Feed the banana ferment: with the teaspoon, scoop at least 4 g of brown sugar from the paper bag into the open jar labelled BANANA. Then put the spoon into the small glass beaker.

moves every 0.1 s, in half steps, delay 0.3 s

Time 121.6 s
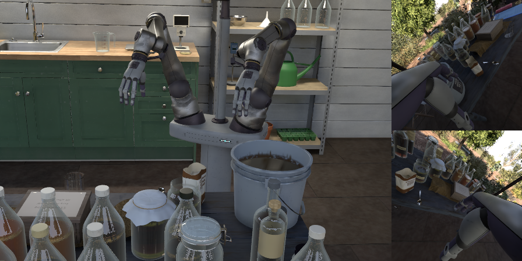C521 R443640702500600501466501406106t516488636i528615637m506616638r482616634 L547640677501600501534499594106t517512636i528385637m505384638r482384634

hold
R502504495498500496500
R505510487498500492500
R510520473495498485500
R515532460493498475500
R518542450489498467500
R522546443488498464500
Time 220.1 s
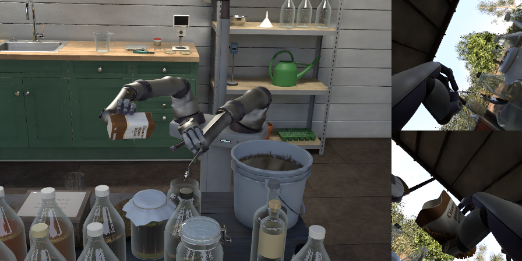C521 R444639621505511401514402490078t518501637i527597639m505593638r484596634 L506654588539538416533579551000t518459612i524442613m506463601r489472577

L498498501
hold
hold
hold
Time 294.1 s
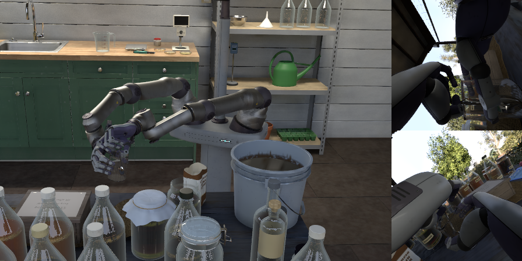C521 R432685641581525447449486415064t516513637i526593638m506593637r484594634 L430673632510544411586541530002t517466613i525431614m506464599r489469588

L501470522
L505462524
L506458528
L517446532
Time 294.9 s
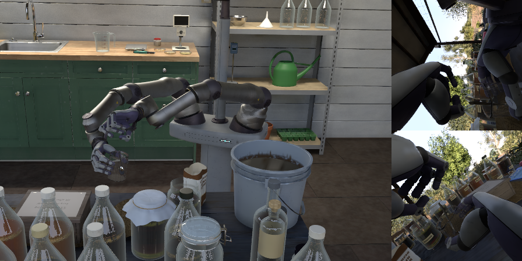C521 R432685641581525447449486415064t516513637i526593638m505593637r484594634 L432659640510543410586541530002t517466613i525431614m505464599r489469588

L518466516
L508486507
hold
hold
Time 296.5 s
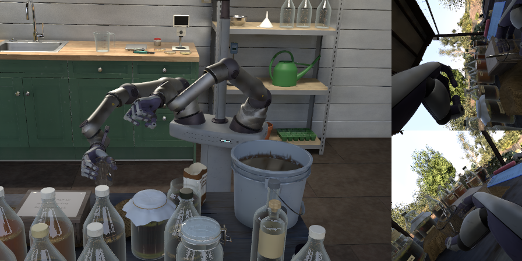C521 R419690638565520427427489432064t516513637i526593638m506593637r484594634 L458648636519546413584538539002t517466613i525431614m506464599r489469588

R454516491501528493500 L565514463504490498500
R453516489501528493500 L565512465504488500500
R453516489501528493500 L569512463504488500500
R455518492501526493500 L565514465504490498500
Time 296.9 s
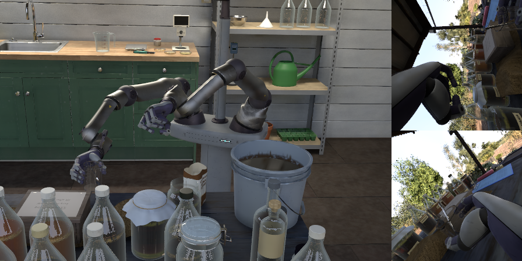C521 R408694635549518415414493449064t516513637i526593638m505593637r484594634 L472652627526548416581536546002t517466613i525431614m506464599r489469588

R461518492502522495500 L565514465504490498500
R472520493500516496500 L563514469504490498500
R484522494499510498500 L559512470504490498500
R492520497 L544508477
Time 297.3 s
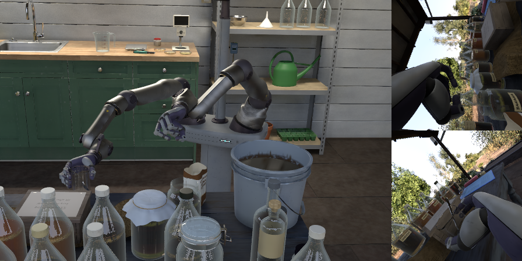C521 R397697633531517407405498468064t516513637i526593638m505593637r484594634 L487655619533551420577535554002t517466613i525431614m505464599r489469588

R498514496 L526506486500496500500
R499510498 L515504493
R500506500
R500502500
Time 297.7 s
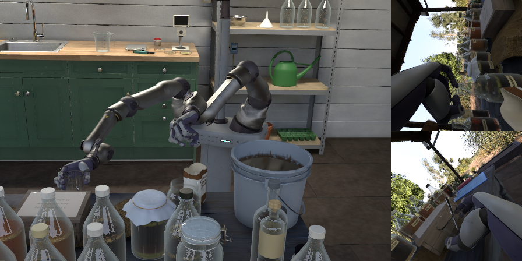C521 R393702632524517405403500475064t516513637i526593638m505593637r484594634 L499657613538552424574533559002t517466613i525431614m505464599r489469588

hold
hold
hold
Rt500506500i500497500m500499500r500499500
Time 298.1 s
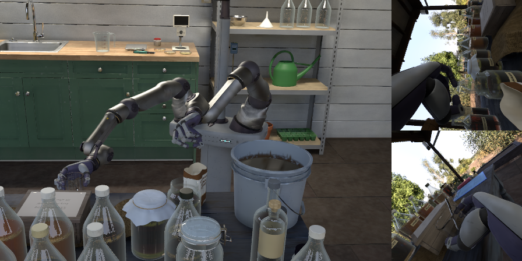C521 R393703631524517404403500476064t516513637i526593638m505593637r484594634 L501658612539552424573533560002t517466613i525431614m505464599r489469588

Rt499500500i500501500m500501500r500501500
Rt500499500
Rt500499500i500502500m500502500r500502500
Rt500498500i500502500m500502500r500502500
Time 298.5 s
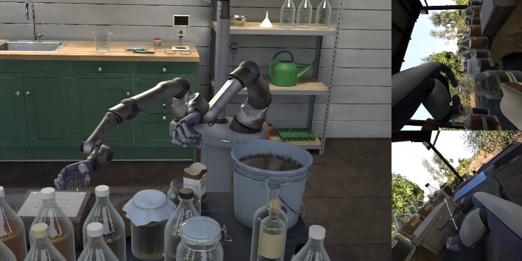C521 R393703631524517404403500476064t516512637i526593638m506593637r484594634 L501658612539552424573533560002t517466613i525431614m505464599r489469588

Rt500497500i500503500m500503500r500503500
Rt500491500i501507500m500508500r499508500
Rt500486500i501512500m500513500r499512500
Rt500487499r499511500
hold
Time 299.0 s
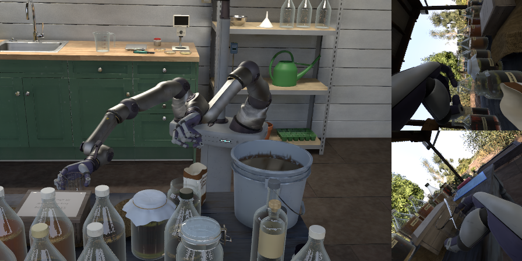C521 R393703631524517404403500476070t516510637i527596638m505596637r484596634 L501658612539552424573533560002t517466613i525431614m506464599r489469588

Rt500497500i500502500
hold
hold
hold
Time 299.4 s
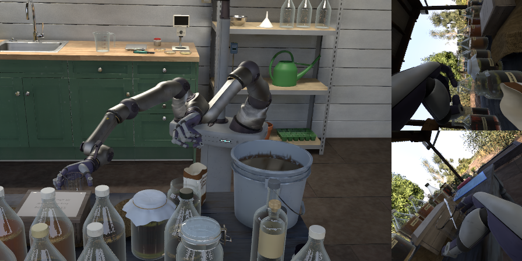C521 R393703631524517404403500476096t516495637i528607638m505609637r483609634 L501658612539552424573533560002t517466613i525431614m506464599r489469588

hold
hold
R499500507
R496498515
R491496528
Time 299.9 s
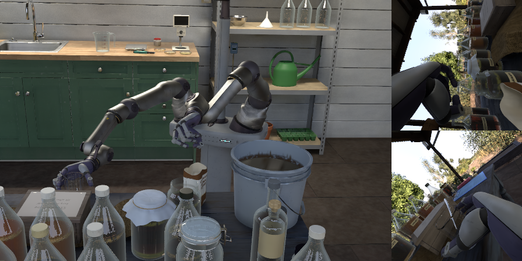C521 R393703631524517404403500476098t516494637i528608638m505609637r483609634 L501658612539552424573533560002t517466613i525431614m506464599r489469588

R490494540
R486490551
R487486557
R487480561
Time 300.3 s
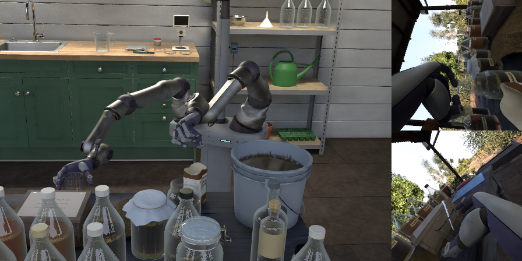C521 R392703636524517404403500476098t516494637i528608638m505609637r483609634 L501658612539552424573533560002t517466613i525431614m505464599r489469588

R484474565
R485470562
R487472557
R489478543
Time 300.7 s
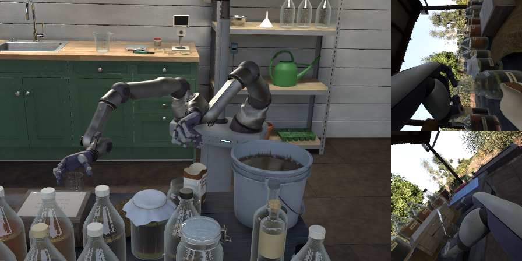C521 R388699649523517404403500476098t516494637i528608638m506609637r483609634 L501658612539552424573533560002t517466613i525431614m506464599r489469588

R492488526
R499494512
hold
hold
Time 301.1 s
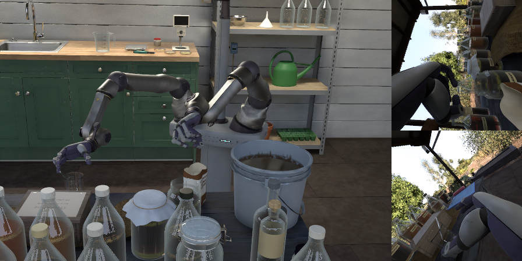C521 R385694660524517404403500476098t516494637i528608638m506609637r483609634 L501658612539552424573533560002t517466613i525431614m506464599r489469588

hold
hold
hold
hold
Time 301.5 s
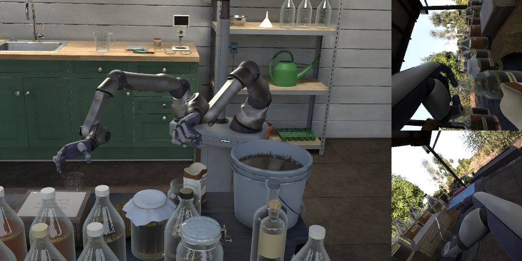C521 R386693661524517404403500476098t516494637i528608638m505609637r483609634 L501658612539552424573533560002t517466613i525431614m505464599r489469588

hold
hold
hold
hold
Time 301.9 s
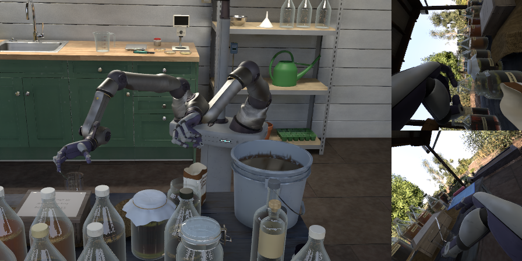C521 R386693661524517404403500476098t516494637i528608638m506609637r483609634 L501658612539552424573533560002t517466613i525431614m506464599r489469588

done
